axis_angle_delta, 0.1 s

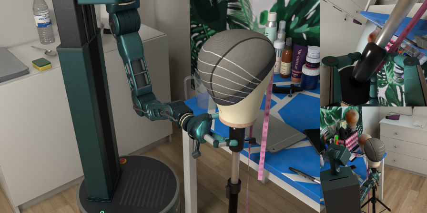R 520 -406 135, 97 -23 -3, 23 97 0, 57, tips 0 -42 149, 29 17 148, -30 17 148. Camera 480 -1400 833, -17 84 -51, 98 16 -6

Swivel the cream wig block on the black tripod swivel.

position: 0.0 -0.3 -0.1; rotation: -0.02 0.03 1.00 7.3; gripper: 4.2; thumb: 0.0 1.5 -0.3; index: -0.5 -0.9 -0.2; middle: 0.6 -0.9 -0.2
